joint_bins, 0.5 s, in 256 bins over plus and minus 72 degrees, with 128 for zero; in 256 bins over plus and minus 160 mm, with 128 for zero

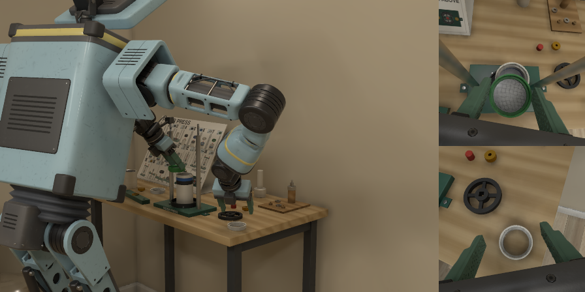R joints 57 84 -91 128 2 -35 -104, 350 -349 65, 59 17 -79, 28 -96 0, 79. L joints 84 14 -94 114 -151 81 77, 427 -58 165, 55 -27 -79, -44 -90 0, 59. Torso joints 471. Base. Camera -1219 -1277 570, 83 53 -16, 54 -84 0

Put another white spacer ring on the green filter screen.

121 120 128 117 116 130 137 184 128 124 129 117 130 122 123 115 128 128 128 128
